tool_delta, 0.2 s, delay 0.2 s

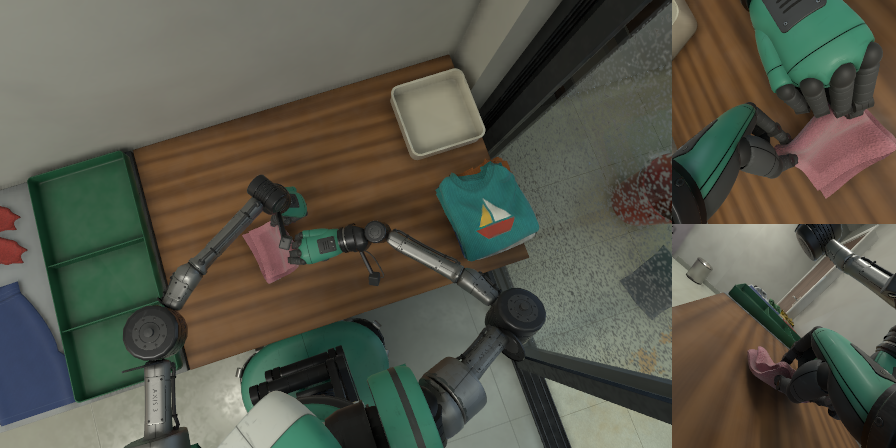R -95 1103 102, -57 82 -3, -79 -56 -26, 0, tips 14 37 123, 16 59 125, 6 45 62, -10 43 56, -22 42 51. L -136 1104 192, -47 87 -16, -83 -49 -27, 2, tips 17 -31 126, 23 -52 126, 6 -45 63, -10 -43 56, -22 -42 51. Base. Camera 1164, 0 99 17, 100 0 0

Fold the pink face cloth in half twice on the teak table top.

R500480500506500499500t503510496i502488496m500500501r500499500l501499500 L500480502503500500498t500479493i497517493m500500500r500500500l500500500 B500500500
